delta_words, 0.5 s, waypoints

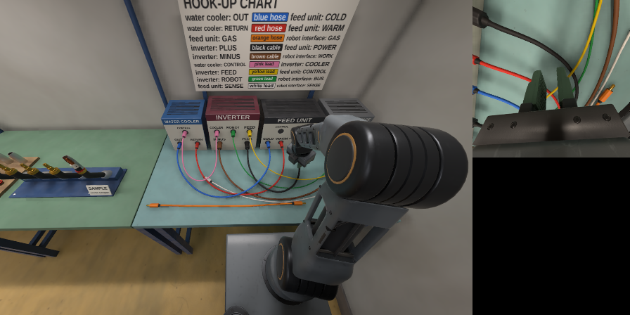R 269 530 425, 24 95 18, 57 1 -82, 19. Base. Camera 628, 0 76 65, 100 0 0

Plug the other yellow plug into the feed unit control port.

R right 53 down 17 near 38 tipnear 1 cw 29 tipleft 3 B500500500
